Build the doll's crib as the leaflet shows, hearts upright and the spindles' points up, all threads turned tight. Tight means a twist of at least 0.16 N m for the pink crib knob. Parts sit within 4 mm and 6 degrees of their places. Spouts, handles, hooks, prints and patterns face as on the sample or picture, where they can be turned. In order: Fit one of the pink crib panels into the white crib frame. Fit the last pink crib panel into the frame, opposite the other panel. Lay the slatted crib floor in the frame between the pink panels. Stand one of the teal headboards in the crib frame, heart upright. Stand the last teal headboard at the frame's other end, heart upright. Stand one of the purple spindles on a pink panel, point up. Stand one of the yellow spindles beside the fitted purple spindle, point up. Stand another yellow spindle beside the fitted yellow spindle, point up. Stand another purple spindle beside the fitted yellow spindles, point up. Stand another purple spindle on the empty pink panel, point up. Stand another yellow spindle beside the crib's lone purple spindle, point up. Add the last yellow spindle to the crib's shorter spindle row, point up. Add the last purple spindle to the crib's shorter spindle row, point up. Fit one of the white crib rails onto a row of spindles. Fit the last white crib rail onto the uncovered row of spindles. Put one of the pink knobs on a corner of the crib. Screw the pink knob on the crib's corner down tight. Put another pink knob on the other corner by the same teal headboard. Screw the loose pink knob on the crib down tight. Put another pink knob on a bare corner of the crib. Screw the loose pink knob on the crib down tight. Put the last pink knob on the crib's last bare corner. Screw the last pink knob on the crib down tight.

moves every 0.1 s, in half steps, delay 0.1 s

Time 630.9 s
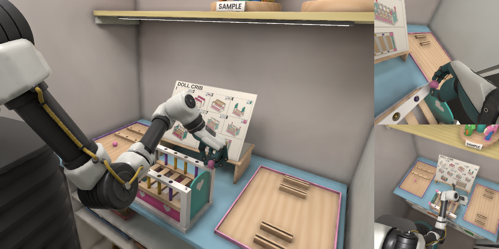C524 R523605415500600501594500467019t515529624i524563625m506563625r490542556l478541551e458580361

R497500497498544499500
R497500497i499496499
hold
Rt500508498
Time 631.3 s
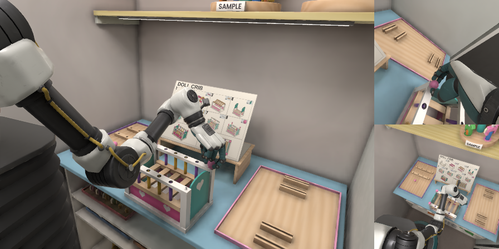C524 R523605415500600500581500441019t514529624i524563625m506563625r490543556l478542551e458579366

Rt500505499i499497499m500497499
R498500499500496500500t500501500i500499500m500499500
R498500499500492500500t500498500i500501500m500502500
R498502499500486500500t500496500i500504500m500504500
R497502500500472500500
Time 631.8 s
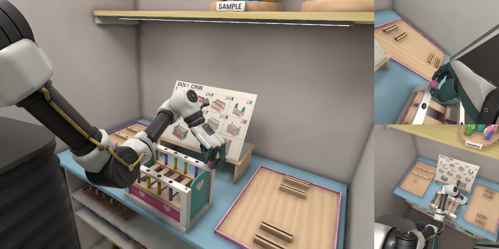C524 R523605415500600500582499443022t515528624i524564625m506564625r490543556l478541551e458579365

R498502499502438501500
R500500500502404501500i500503500m500502500r500499502l500499501
R500500497500386500500m500502500r500498506l500498505
R498500499501380498500r500498504l500499504
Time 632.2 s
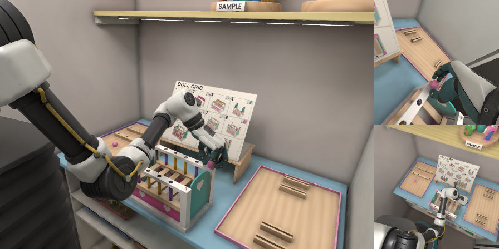C524 R524605415500600500599500486028t514525624i524568625m506568625r490543557l478541551e460581349

R497500500501380498500r500499507l501499506
R497500503500380500500r500499505
R496500502502382501500r500499505l501499504
R497500500502384501500r500500502l500500502
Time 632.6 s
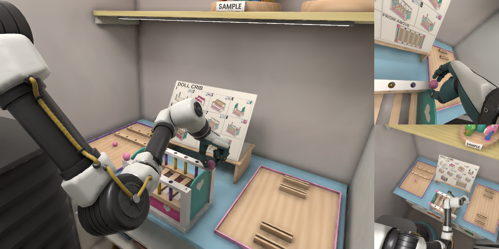C524 R524605415501600499579500561029t514525624i524569625m506569625r490541564l479539558e476569324

R497500500502398501500r500500501
R499500502502410501500l500500501
R499500502502418501500
R502500501502420501500
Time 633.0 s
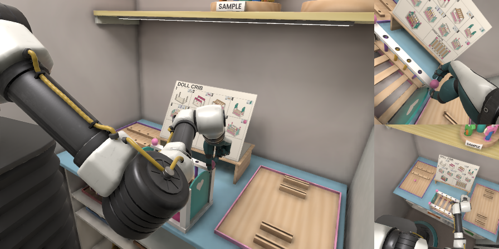C524 R523605415501600499524501597029t514525624i524569625m506569625r490540566l478539559e489552317

R502500501502420501500
R500498503502418501500
R499498502500412500500
R497500503500408500500
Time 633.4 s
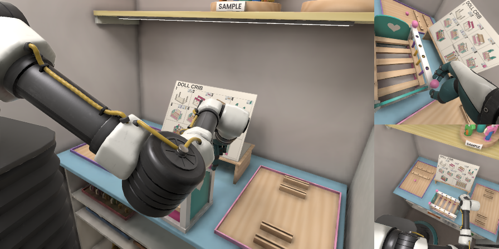C524 R524605415500600500470500596029t514525624i524569625m506569625r490540566l478539560e492552327

R497502503500396500500
R496502502500390500500
R496500502500416500500
R496498502499458502500
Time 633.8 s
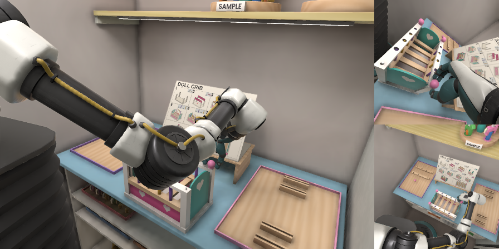C524 R524605415500600501417500555029t514525624i524569625m506569625r490540566l478539560e490557350

hold
R498502496498500499500
hold
R498502499
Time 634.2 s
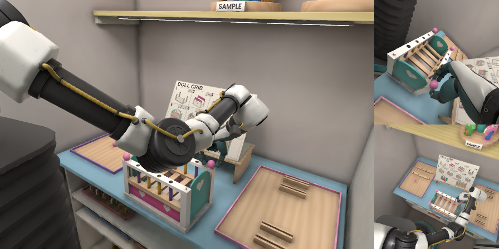C524 R523605415500600500412500547029t514525624i524569625m506569625r490540566l478539560e489557352

Rt501504500i500495500m500495500
R499500502500502500500
R497500500500504500500
R497500500500506500500t500500501i500495500m500495500
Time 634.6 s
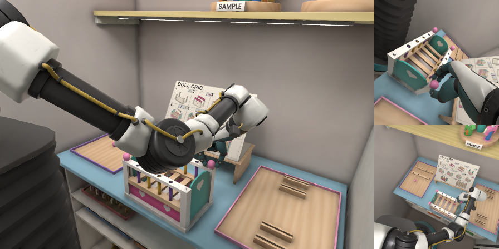C524 R523605415500600500412500548023t515527624i524565625m506565625r490540566l478539560e490557352

R497500500500508500500t500498500i500495500m500495500
R498502499500512500500m501500500
R500502497498530499500t500505499i499499499m500499499
R503502497498568499500t501510498i499497499m500497498r500500498l500500498
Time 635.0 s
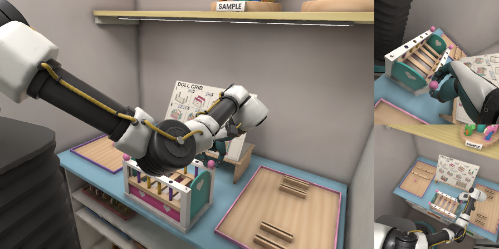C524 R523605415500600500416500554022t515526624i524562626m506563626r490540566l478539560e490557348

R501502498500596500500t501514497i498495498m499493497r500500497l501500497
R500502497501600498500i498493498
R498502499501594498500i498491497m500492497r500500497l501501497
R498502499501588498500r500500497
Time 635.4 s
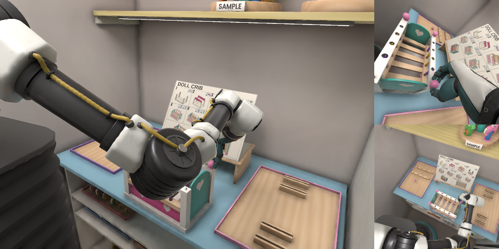C524 R523605415500600499459501591019t515530624i524564626m506564625r490540563l479539557e492552326

R498502499500586500500l501500498
R498502499503584500500r500500497l500500498
R499502502503584500500l500500498
R497502500501586498500
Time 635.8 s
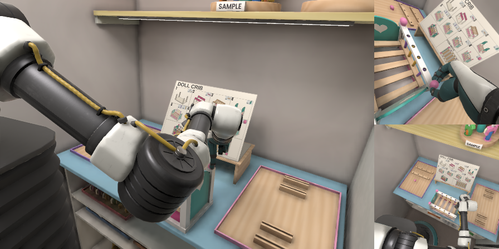C524 R523605415500600500515500599018t515530624i524563625m507563625r490540560l479540554e489552317

R497502500500590500500i499492498r500501498l500501498
R500502500498600499500
R500502500498610499500
R498502499498618499500m499494498r499501499l500501499
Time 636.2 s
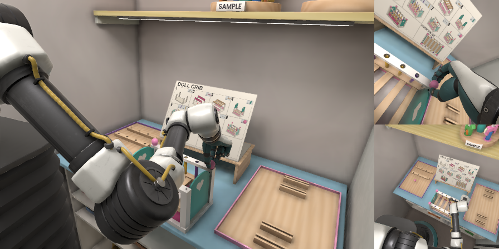C524 R523605415500600500570500571018t516529624i524563625m507563625r490541558l479541552e475570325

R498502499498620499500
R497502500498618499500
R497502500498618499500t499511497i499493498r500501499
R497500500498616499500
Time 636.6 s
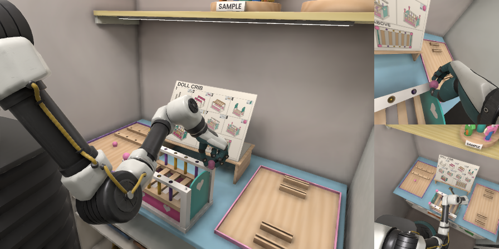C524 R523605415500600501600500499018t515529624i524562625m506563625r490542557l478542551e460581351

R497500500497610500500
R497500500497572500500
R498500499498532499500
hold
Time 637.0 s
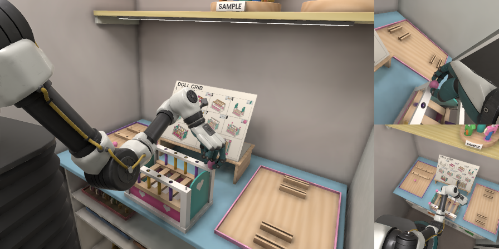C524 R523605415500600500581500441018t514530624i525562625m506563625r490542556l478542551e458579366

hold
hold
R498500499500496500500t501505499i499497499m500497499
R498500499500492500500t500499500i500499500m500499500
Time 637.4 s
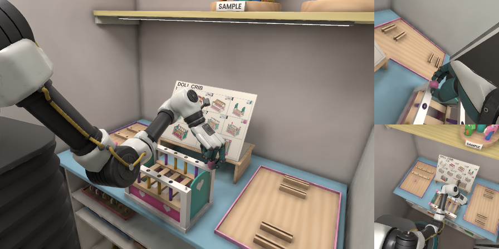C524 R523605415500600500581500441018t514529624i525562625m506563625r490542556l478542551e458579366

R498502499500488500500t500498500i500502500m500502500
R497502500500478500500t500496500i500504500m500504500
R497502500500444500500t500496500i500505500m500505500
R498502499500408500500m500504500
